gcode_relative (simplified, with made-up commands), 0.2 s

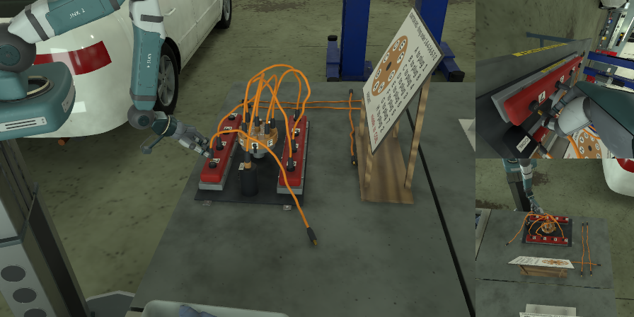R 498 41 968, 67 -49 -55, 42 87 -26, 3, tips 21 33 124, 16 57 126, 7 45 63. Base. Camera 389 -1073 1660, 14 83 -55, 97 -22 -7

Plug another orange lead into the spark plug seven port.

G91 G1 X0.1 Y0.6 Z-3.6 A0.1 B-0.2 C-0.1 S0.1
